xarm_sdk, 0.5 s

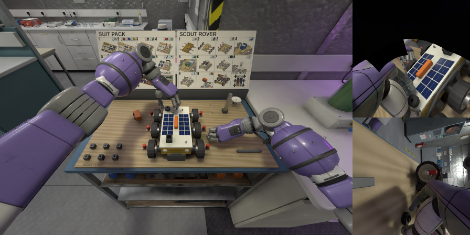R 522 -164 867, 61 36 -71, -50 86 0, 19, tips 15 23 124, 16 71 126, 6 43 74, -10 40 66. L 594 38 960, 1 0 -100, 35 94 1, 35, tips 15 -22 125, 23 -72 125, 7 -72 126, -10 -40 66. Base. Head 0 45. Camera 166 0 1322, 71 0 -70, 0 -100 0
right.set_servo_cartesian([521.9, -164.3, 867.1, 179.8, 45.0, -150.0])
right.set_gripper_position(171)
right.move_thumb(15.3, 23.0, 124.4)
right.move_index(15.6, 71.3, 125.6)
right.move_middle(6.3, 43.4, 74.1)
right.move_ring(-9.9, 40.2, 66.5)
left.set_servo_cartesian([594.1, 38.4, 960.3, 179.6, 0.5, 159.5])
left.set_gripper_position(307)
left.move_thumb(14.9, -22.0, 124.9)
left.move_index(23.4, -71.8, 125.3)
left.move_middle(6.6, -71.5, 125.6)
left.move_ring(-10.0, -40.4, 65.6)
base.move(0.0, 0.0, 0.0)
head.move(0.1, 44.7)

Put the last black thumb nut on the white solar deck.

right.set_servo_cartesian([522.1, -164.2, 860.9, 179.9, 45.1, -149.9])
right.set_gripper_position(66)
right.move_thumb(14.7, 31.0, 124.5)
right.move_index(15.3, 61.6, 125.9)
right.move_middle(6.2, 43.5, 73.5)
right.move_ring(-9.9, 40.9, 66.0)
left.set_servo_cartesian([594.0, 38.3, 960.3, 179.6, 0.5, 159.5])
left.set_gripper_position(310)
left.move_thumb(14.8, -22.1, 124.9)
left.move_index(23.3, -71.7, 125.3)
left.move_middle(6.6, -72.4, 125.5)
left.move_ring(-9.9, -40.4, 65.8)
base.move(0.2, -0.2, 0.0)
